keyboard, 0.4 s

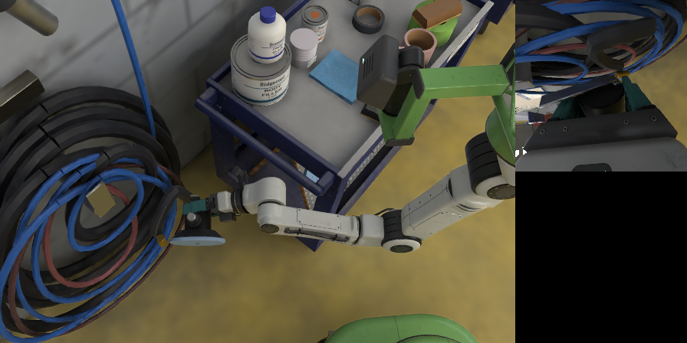R -142 1252 540, -90 44 -2, 42 88 22, 72. Camera 1915, 2 88 47, 100 -2 0

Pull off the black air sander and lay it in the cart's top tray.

> d1 r34 x10
